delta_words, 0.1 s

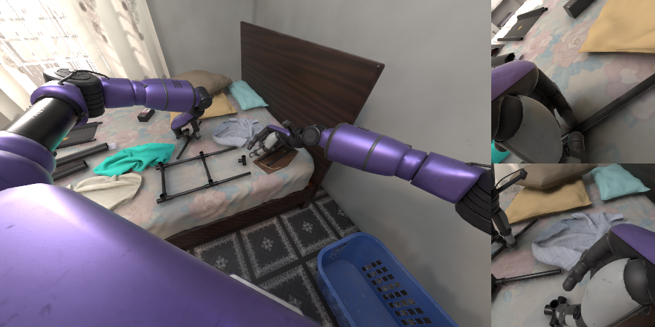R 34 589 665, -73 68 -8, -7 5 100, 12, tips 26 54 218, 35 108 219, 4 76 130, -17 70 116, -37 68 104. L -369 669 874, 0 100 0, 99 0 -16, 0, tips 29 -63 195, 32 -100 197, 10 -76 127, -17 -70 114, -37 -68 103. Camera 671, 0 72 69, 100 1 0

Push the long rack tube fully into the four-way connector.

R right 0 open 1t499500500i499502500m499499499r500500500l501500501 L down 1 tipaway 0t501498499i500503499m501500494r500500495l501499496
